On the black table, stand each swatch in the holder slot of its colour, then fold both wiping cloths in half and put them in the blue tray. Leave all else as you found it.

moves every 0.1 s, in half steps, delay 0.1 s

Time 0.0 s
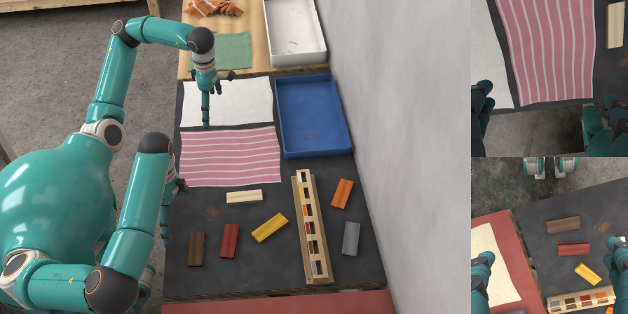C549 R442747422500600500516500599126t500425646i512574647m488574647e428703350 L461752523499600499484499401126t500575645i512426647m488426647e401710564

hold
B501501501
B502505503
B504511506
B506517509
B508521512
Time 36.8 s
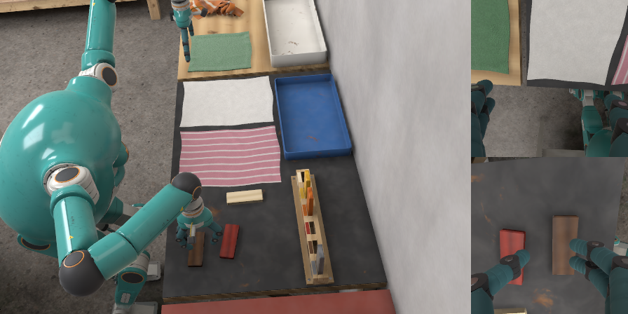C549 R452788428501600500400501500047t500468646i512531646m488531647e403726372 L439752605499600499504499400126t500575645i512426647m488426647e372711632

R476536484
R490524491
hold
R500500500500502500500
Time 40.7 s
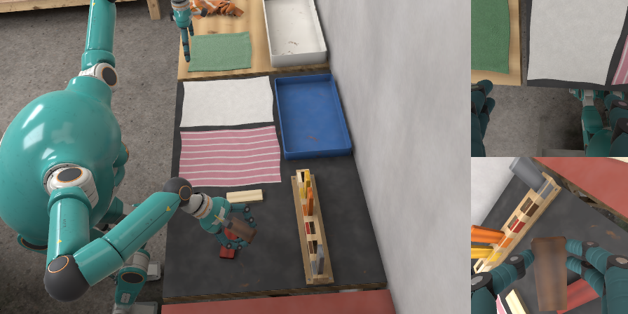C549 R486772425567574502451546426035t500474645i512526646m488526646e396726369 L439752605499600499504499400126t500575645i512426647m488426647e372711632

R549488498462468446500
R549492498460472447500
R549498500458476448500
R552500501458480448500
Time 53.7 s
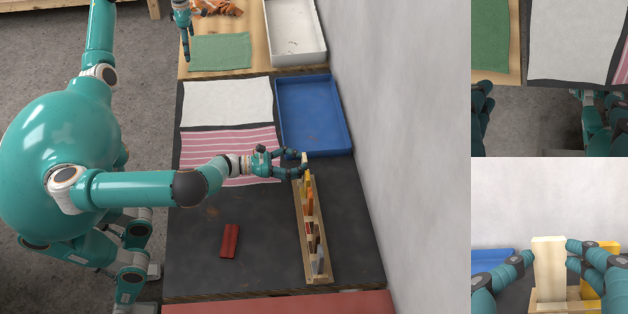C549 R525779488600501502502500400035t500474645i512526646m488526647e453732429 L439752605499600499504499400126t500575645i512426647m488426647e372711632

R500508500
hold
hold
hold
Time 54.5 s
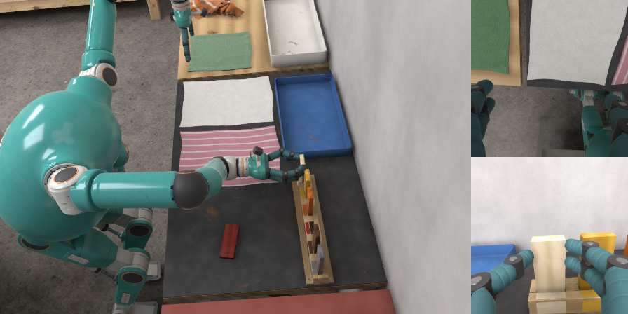C549 R522780487600502503503500400035t500473645i512526647m488525647e453732429 L439752605499600499504499400126t500575645i512426647m488426647e372711632

R458486476521502526500t500494500i500506500m500506500
R464488469534506536500
R466492462544510545500
R464492458548516552500
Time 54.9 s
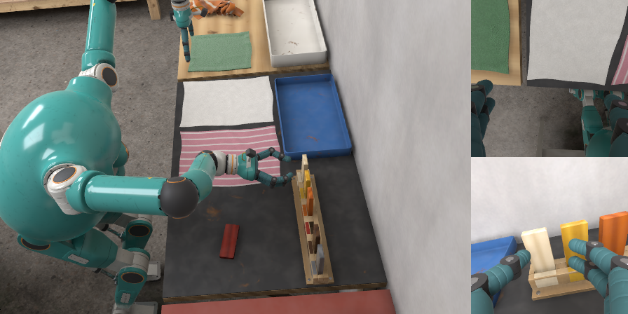C549 R514778481597524502498519402046t500468645i512531647m488531647e449727418 L439752605499600499504499400126t500575645i512426647m488426647e372711632

R463494454549522554500e453462435
R462494453549526554500
R459498450547532555500
R460502447543536554500
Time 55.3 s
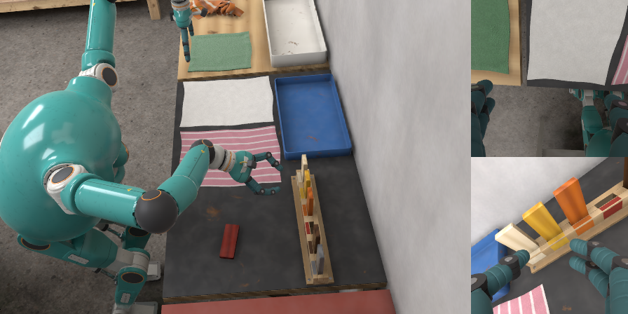C549 R505778471581559502469546417047t500468645i512532647m488531647e439719404 L439752605500600499504499400126t500575645i512426647m488426647e372711632

R459504445538540554500
R457506444536544553500
R451506442531548552500
R450510438525552553500
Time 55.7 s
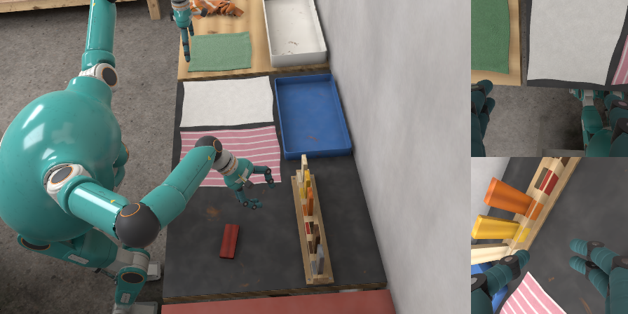C549 R495779459553585502429546447047t500468645i512532647m488531647e431717394 L439752605499600499504499400126t500575645i512426647m488426647e372711632

R446514433520554552500
R443518430515556550500
R437524428512556547500e473504476
R437530428507554540500
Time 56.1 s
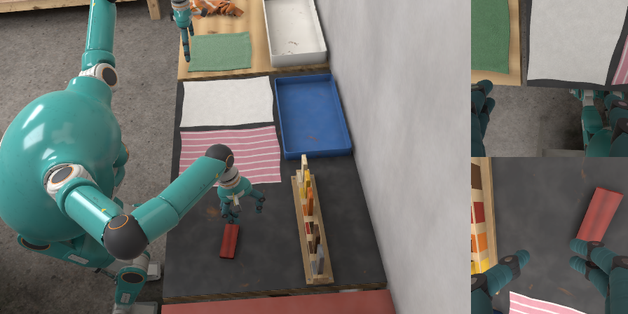C549 R483782445519598501403518487047t500468645i512532647m488531647e425719388 L439752605499600499504499400126t500575645i512426647m488426647e372711632

R442534435503542529500
R452540448500528517500
R466542464498514507500
R479538480
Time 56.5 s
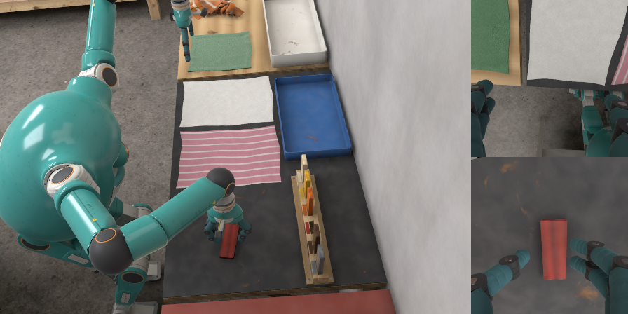C549 R471790432500600501401500514047t500468645i512532647m488531647e418721381 L439752605499600499504499400126t500575645i512426647m488426647e372711632

R493522492
R497508499
hold
hold
R503510497
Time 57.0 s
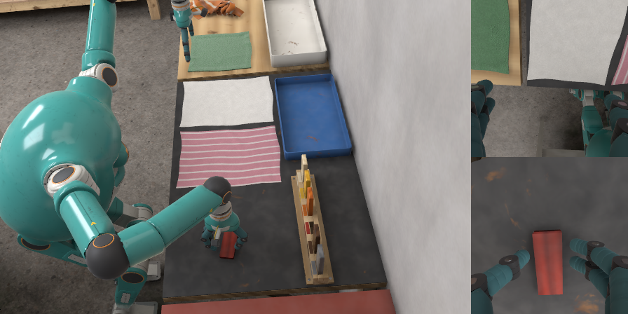C549 R470794430500600500401500515047t500468645i512532647m488531647e416723379 L439752605499600499504499400126t500575645i512426647m488426647e372711632

R504520494
R505526496
R502524499
R500518500
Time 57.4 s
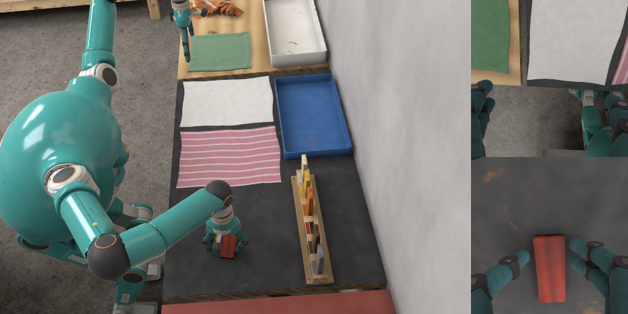C549 R470798429500600500401500515047t500468645i512532647m488531647e417724379 L439752605499600499504499400126t500575645i512426647m488426647e372711632

R500512500
R500506500500502500500
hold
hold
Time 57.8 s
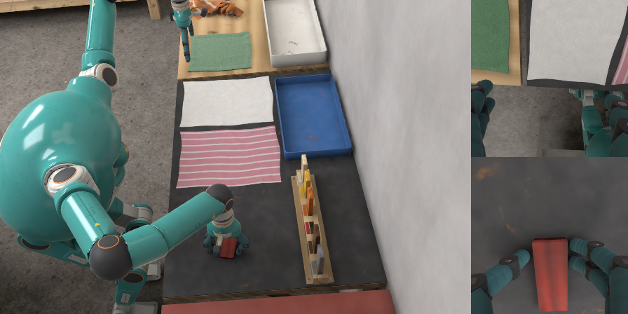C549 R470801429500600500401500515047t500468645i512532647m488531647e417725379 L439752605499600499504499400126t500575645i512426647m488426647e372711632

R501500502t500504500i500496500m500496500
Ri500495500m500495500
Rt500504500i500495500
Rt500504500i500495500m500495500
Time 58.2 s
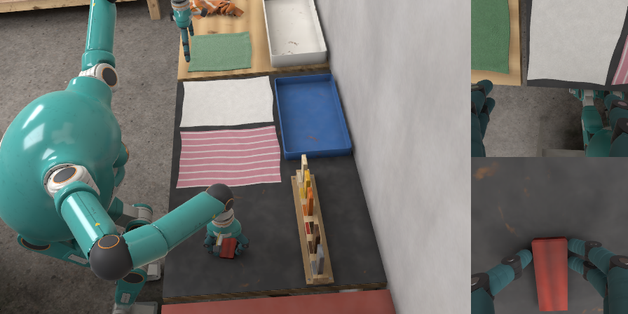C549 R470801430500600500401500516040t500471645i512528647m488528647e417725379 L439752605499600499504499400126t500575645i512426647m488426647e372711632

Rt500504500i500495500m500495500
Rt500501500i500499500m500499500
Rt500506499i500495499m500495499
R500498500t500513496i500491497m500491497
Rt500517494i500487496m500487496
R501496502
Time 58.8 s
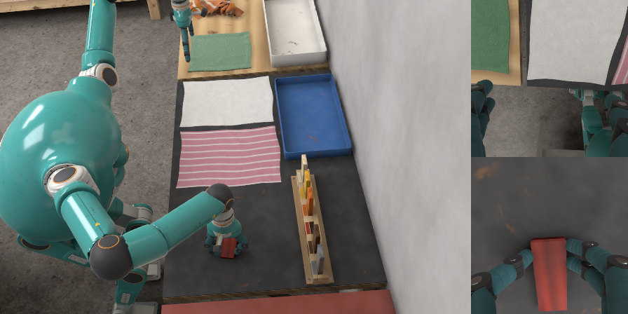C549 R470800430500600500401500516036t500473645i512526647m488526647e417725379 L439752605499600499504499400126t500575645i512426647m488426647e372711632

R505484502t500516495i500487497m500487497
R512468502500498500500
R525450503501490497500e506482510
R542438507500482494500
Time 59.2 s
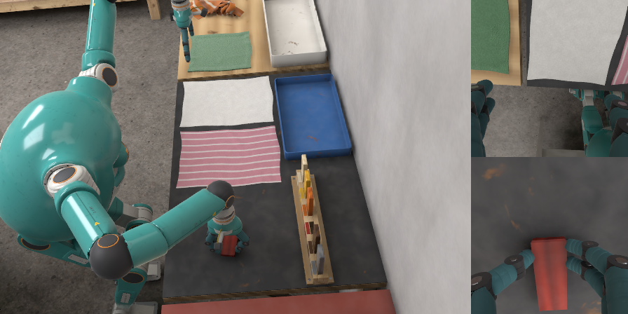C549 R471797430500600500401500515035t500474645i512526647m488526647e418724380 L439752605499600499504499400126t500575645i512426647m488426647e372711632

R558434512498466479500
R572436515495450465500
R572444515491442456500
R570454513487442451500
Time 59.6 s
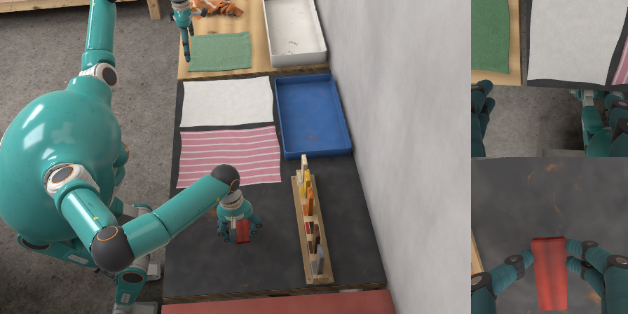C549 R484783432514599500401514491035t500474645i512526647m488526647e419721382 L439752605499600499504499400126t500575645i512426647m488426647e372711632

R565464511482444449500
R560470511475446447500e486498492
R556476510471450447500
R554478511468454446500
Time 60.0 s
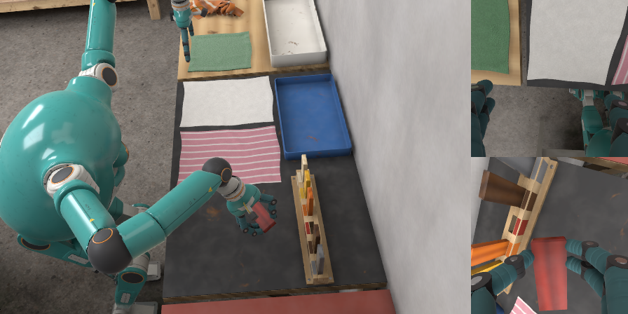C549 R499775435549587502426543449035t500474645i512526647m488526647e417720381 L439752605499600499504499400126t500575645i512426647m488426647e372711632

R553484509464456446500
R550488508460460447500
R549490509457466446500
R547492510455470445500
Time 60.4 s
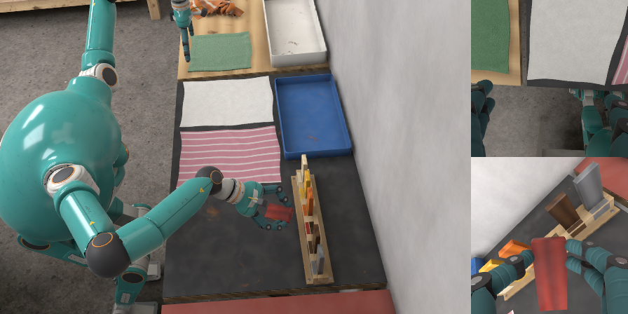C549 R511770437579562503466547418035t500474645i512526647m488526647e416723379 L439752605499600499504499400126t500575645i512426647m488426647e372711632

R544496508450476444500
R542498509450482444500
R538500509454486449500
R533504507461492455500
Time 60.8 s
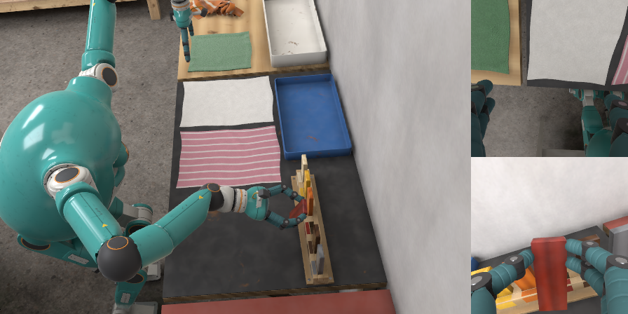C549 R521769439596526503497522402035t500474645i512526647m488526647e422729381 L439752605500600499504499400126t500575645i512426647m488426647e372711632

R526512505473496465500e533530519
R519518505485498478500e530520521
R512510504493500488500e518512512
hold
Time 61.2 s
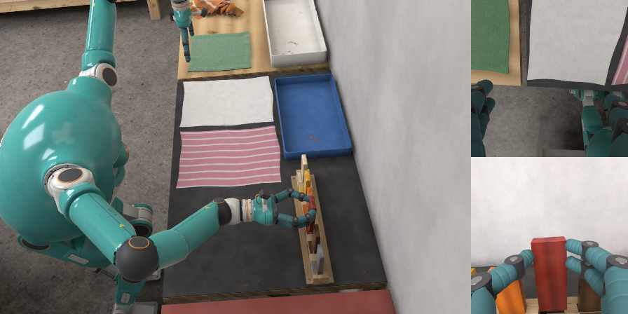C549 R527771441600502504504501400035t500474645i512526647m488526647e428735385 L439752605499600499504499400126t500575645i512426647m488426647e372711632

hold
hold
R499506503502500499500
R500510504502502499500
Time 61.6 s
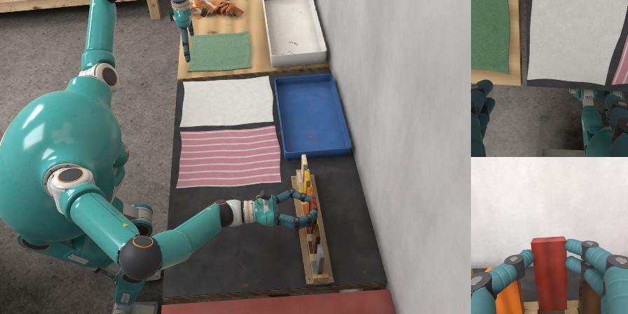C549 R527771441600500504504500400035t500474645i512526647m488526647e429736385 L439752605499600499504499400126t500575645i512426647m488426647e372711632

R499512503
R499512503
R500514500
R500516500
